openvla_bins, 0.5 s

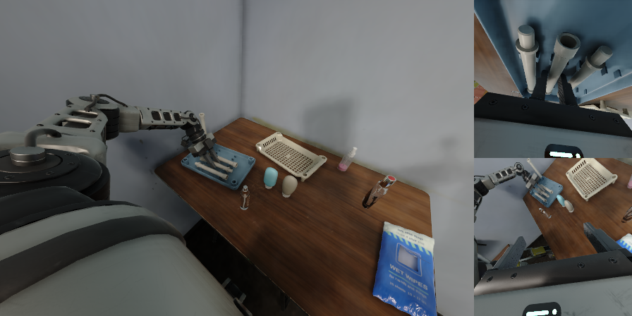R 318 36 186, -54 7 84, 84 -5 54, 110. L -95 23 687, 46 80 38, 50 -59 63, 21. Base. Head 39 43. Camera 506, 0 -73 -68

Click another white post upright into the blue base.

128 128 128 128 128 128 255 128 114 114 128 128 128 0 128 128 128 128 128
